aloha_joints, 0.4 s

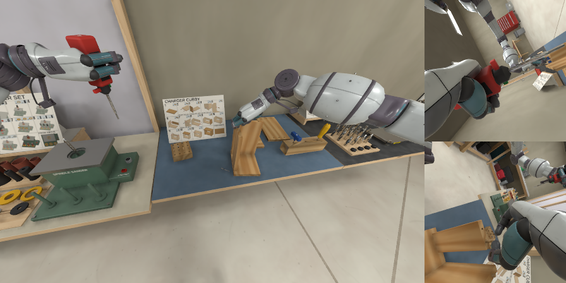R joints 104 64 -79 99 123 -59 -95, 726 -247 1061, 45 22 -86, -36 93 5, 5, tips 24 40 133, 27 76 135, 9 55 93. L joints 78 57 -31 108 -37 50 46, 700 153 1351, 70 -71 -2, 70 70 -11, 0, tips 13 -57 141, 27 -38 131, 8 -44 97. Torso joints 474. Base. Head -11 41. Camera 203 -16 1443, 74 -14 -66, -19 -98 0
[1.367, 0.989, -0.550, 1.883, -0.646, 0.874, 0.795, 0.00, 0.013, -0.057, 0.141, 0.027, -0.038, 0.131, 0.008, -0.044, 0.097, 1.807, 1.109, -1.383, 1.735, 2.149, -1.026, -1.663, 0.04, 0.024, 0.040, 0.133, 0.027, 0.076, 0.135, 0.009, 0.055, 0.093, 0.474, 0.000, 0.000, 0.000, -0.192, 0.714]

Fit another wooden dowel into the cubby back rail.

[1.374, 0.991, -0.554, 1.883, -0.648, 0.877, 0.804, 0.00, 0.017, -0.075, 0.133, 0.027, -0.035, 0.128, 0.009, -0.039, 0.093, 1.894, 1.065, -1.463, 1.699, 2.087, -1.068, -1.316, 0.05, 0.024, 0.040, 0.133, 0.027, 0.076, 0.135, 0.009, 0.055, 0.093, 0.474, 0.000, 0.000, 0.000, -0.191, 0.714]
